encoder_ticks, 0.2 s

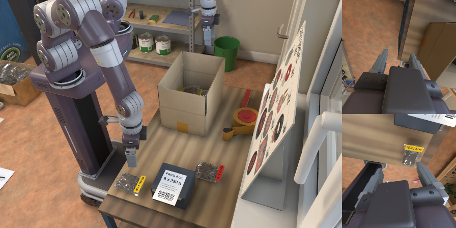R joints 21 28 27 105 -4 25 -38, 365 -312 150, -10 0 -99, 36 -93 -4, 93. L joints 22 16 37 86 3 38 -24, 445 339 232, 7 0 -100, 0 -100 0, 60. Torso joints 750. Base. Camera 743 -815 896, -30 66 -69, 93 36 -6
2284,2368,2354,3245,1997,2337,1619,93,2301,2230,2466,3022,2077,2480,1773,60,750,0,0,2048

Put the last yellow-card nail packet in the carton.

2365,2454,2369,3172,1954,2321,1779,93,2301,2230,2466,3022,2076,2480,1773,60,750,0,0,2048
